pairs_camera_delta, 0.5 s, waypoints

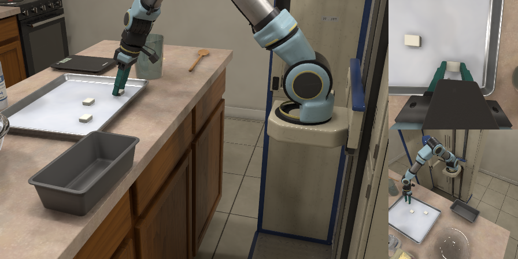R -249 -131 1454, -33 81 49, 29 -41 86, 35. Camera 522, 0 -90 -43

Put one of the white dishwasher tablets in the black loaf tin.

position x=+0 y=-28 z=-18 rotation rx=+0.0 ry=+0.0 rz=+0.1 grip=-10
